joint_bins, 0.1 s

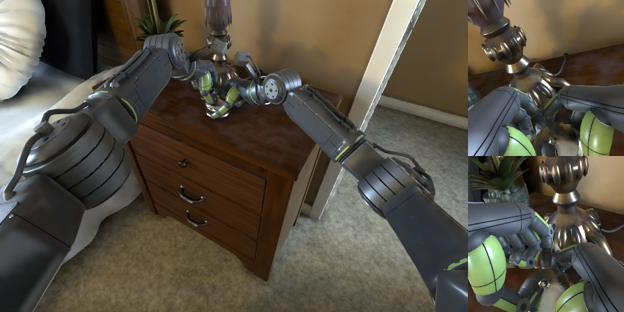R joints 57 26 -43 70 58 -48 52, 691 -110 760, 16 72 -68, 98 -21 1, 52, tips 13 11 124, 24 76 125, 7 80 125, -10 43 56, -22 42 51. L joints 87 -17 -68 9 80 -47 7, 698 -113 785, -2 -30 -95, -94 33 -9, 10, tips 18 -29 105, 17 -65 108, 6 -44 74, -10 -40 66, -21 -39 59. Torso joints 207. Camera 98 -20 1178, 68 -16 -72, -24 -97 0

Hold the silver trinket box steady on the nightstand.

128 128 128 129 128 127 129 104 127 116 130 128 136 130 129 134 129 128 128 128 128 128 128 127 136 123 145 124 126 140 27 128 128 129 128 128 128 128 128 128 128 128 128 128 128 128 128
